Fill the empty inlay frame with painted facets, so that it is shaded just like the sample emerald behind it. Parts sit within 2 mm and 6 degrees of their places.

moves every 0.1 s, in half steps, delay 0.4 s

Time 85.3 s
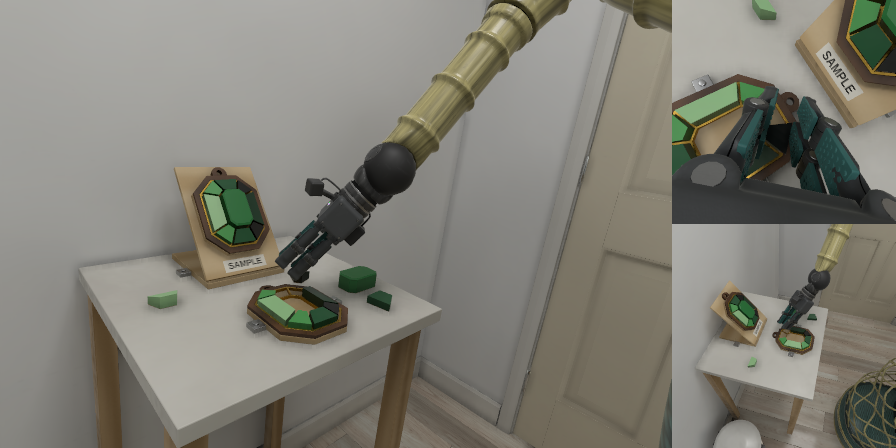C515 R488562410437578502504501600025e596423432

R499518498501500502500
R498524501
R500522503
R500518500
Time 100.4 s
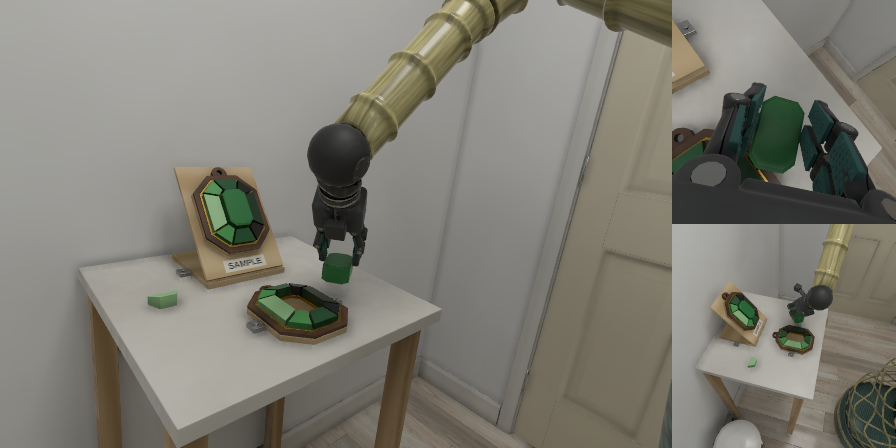C515 R508557417506578562600499491049e577427427

R477500468498462501500
R475500469498464501500
R475502469500462500500
R475502469500462500500
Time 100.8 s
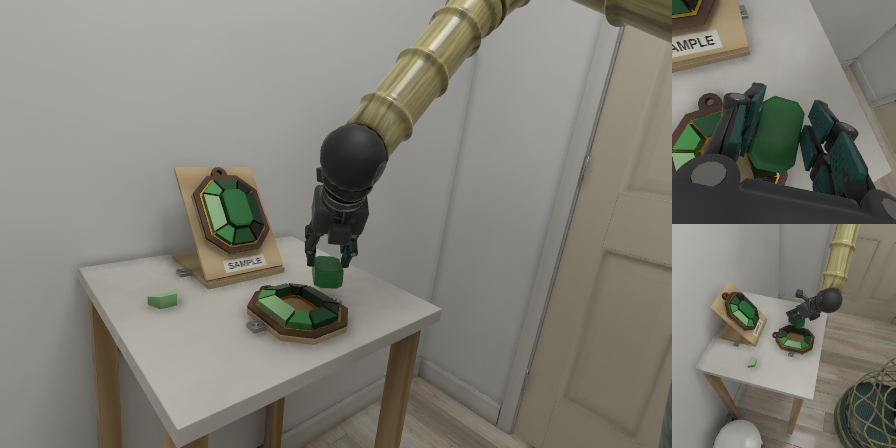C515 R502556411488578561598499520049e576425426

R477504468498464501500
R479506471498466501500
R484508477500472500500
R487508485500480500500
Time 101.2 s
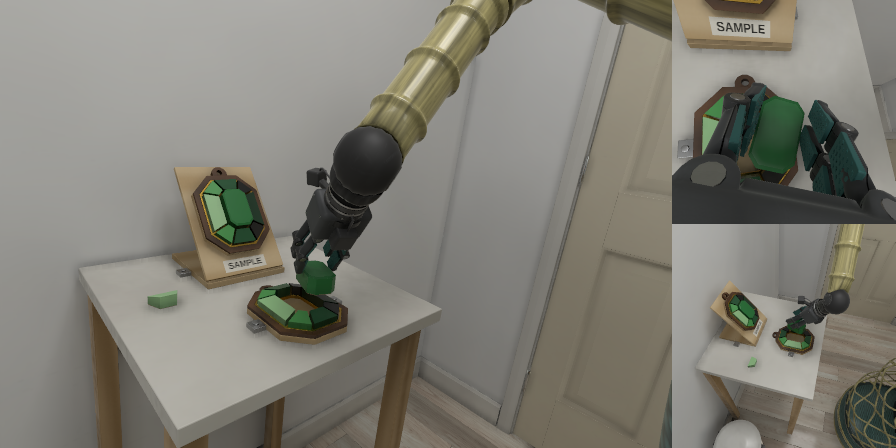C515 R496557404472578555588499547049e576425426

R493504490
hold
hold
hold
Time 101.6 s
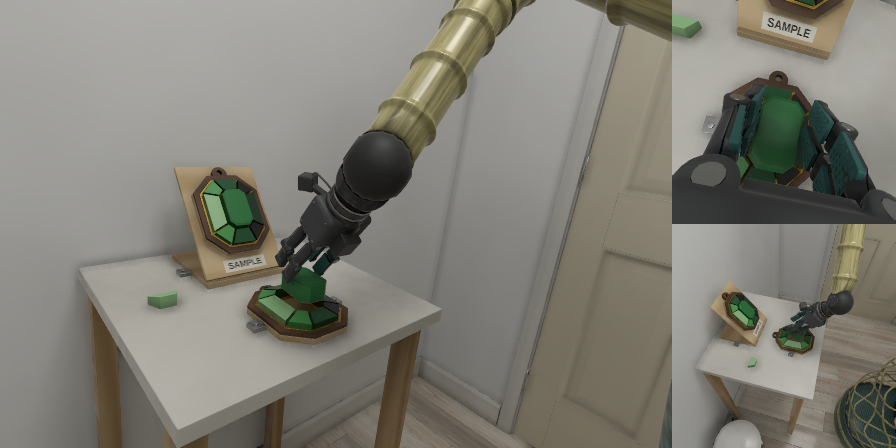C515 R492558398460578547575499566049e577426426

R498512501
R498522501
R498524501500498500500
R500518500
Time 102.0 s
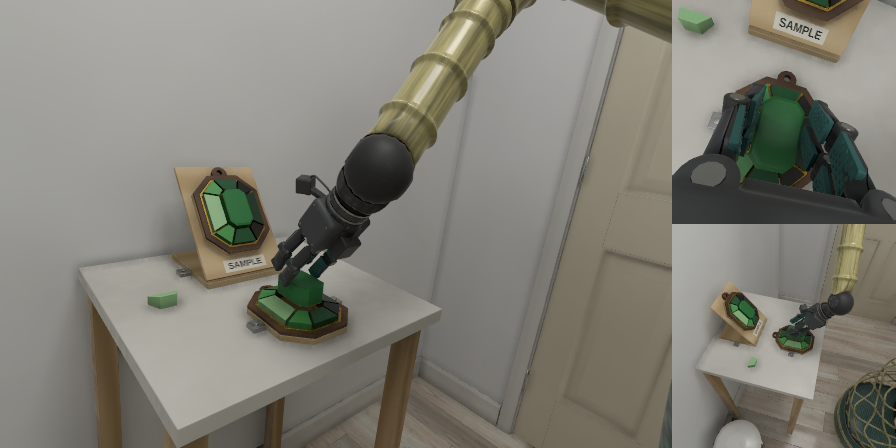C515 R492558398459578546574499567049e577426427

R502514499
R500512500
R500510500
R500506500
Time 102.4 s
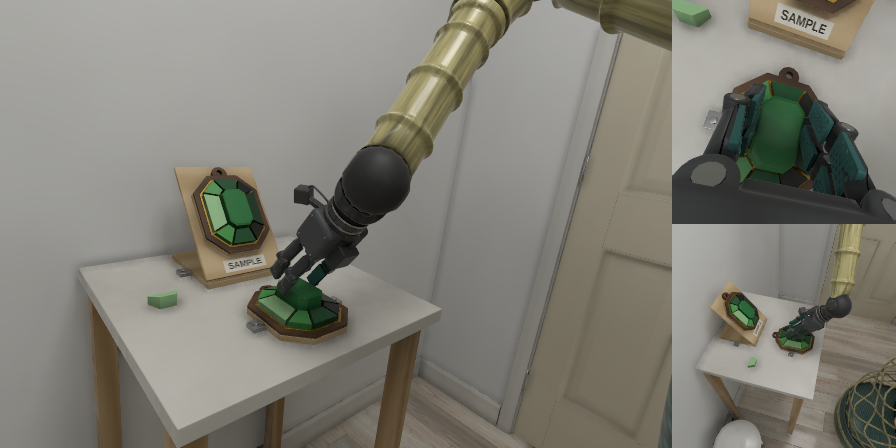C515 R491563398458579546573499568049e575430428

R500504500
hold
hold
R500504500500500500510
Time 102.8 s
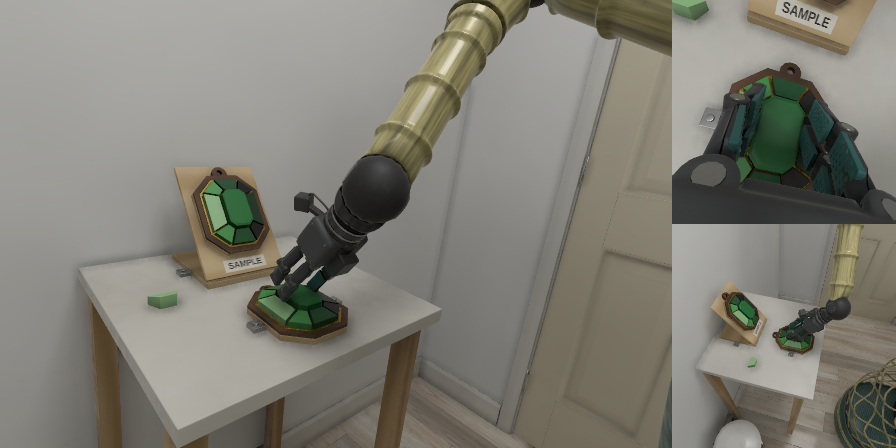C515 R491565398458578546573499568049e574432429

hold
hold
hold
R500490500
R500474500e507474490
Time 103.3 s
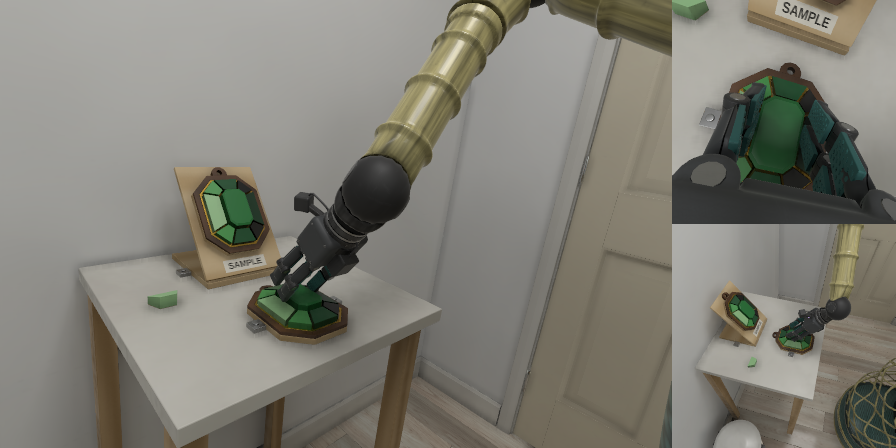C515 R492566398458579546573499568059e574432429

R502454496500500500531
R507438493
R519432489500500500540
R533432484500500500540
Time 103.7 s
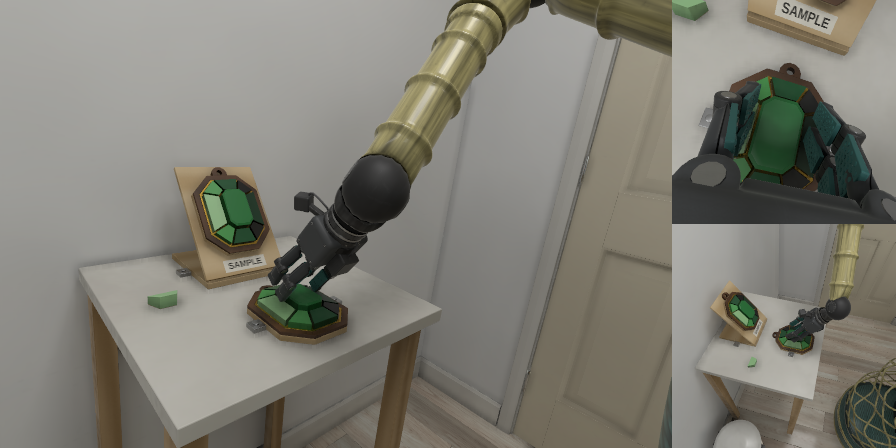C515 R492563398458579546573499568059e575430428

R538436480500502500518
R538446478
R532462479
R524474485
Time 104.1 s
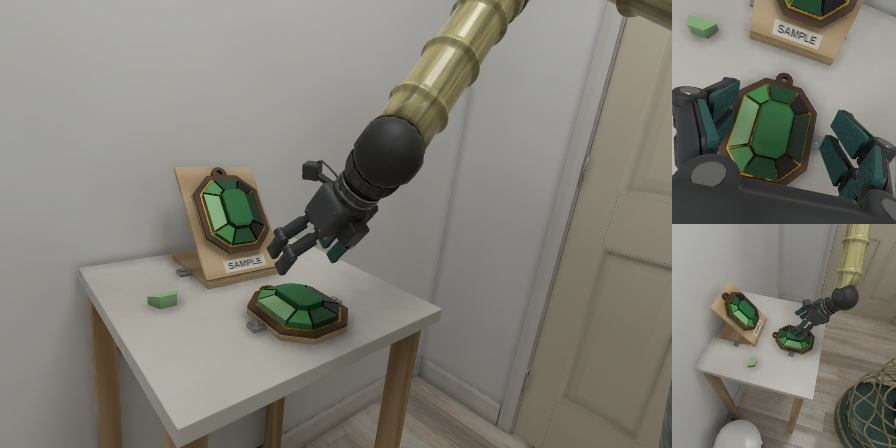C515 R496549396458578546573500568111e583418425

R514486492
hold
hold
R500500500
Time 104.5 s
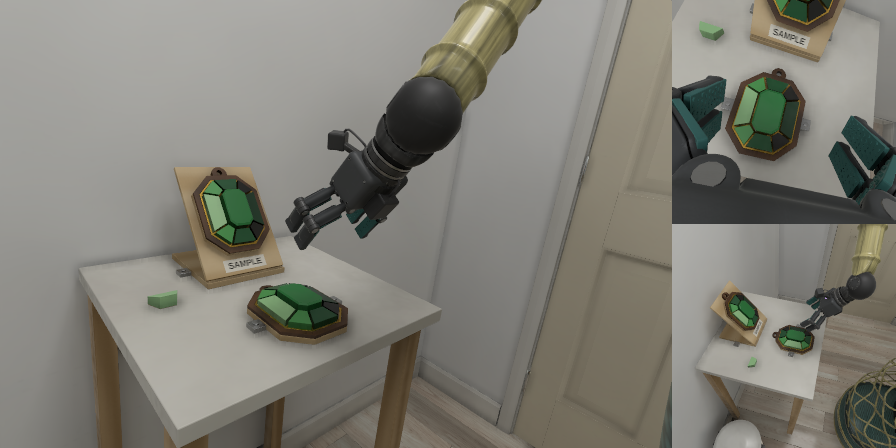C515 R503540392458578546574500568112e591411422

hold
hold
hold
hold
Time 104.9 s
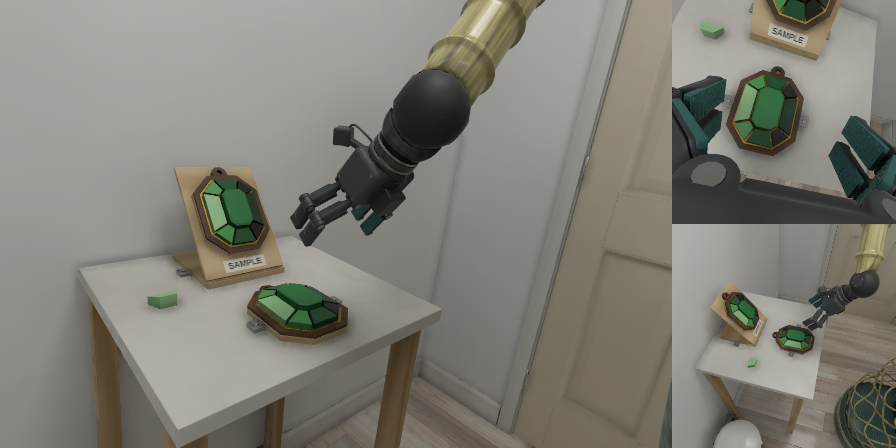C515 R503539391458578546574500567112e592410422

hold
hold
hold
hold
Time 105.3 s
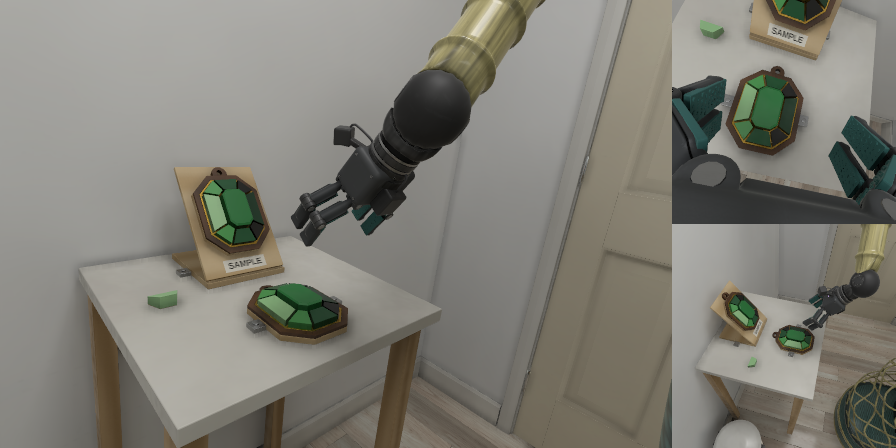C515 R504539391458578546574500567112e592410422

hold
hold
hold
hold
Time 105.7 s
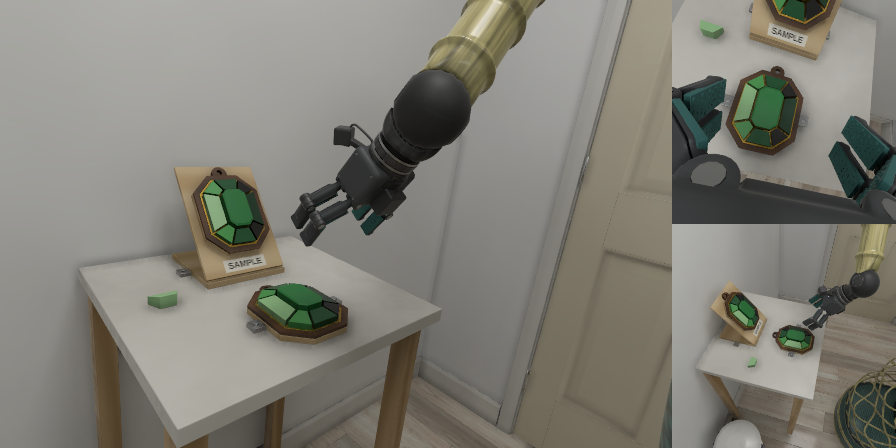C515 R504539391458578546574500567112e592410422

done
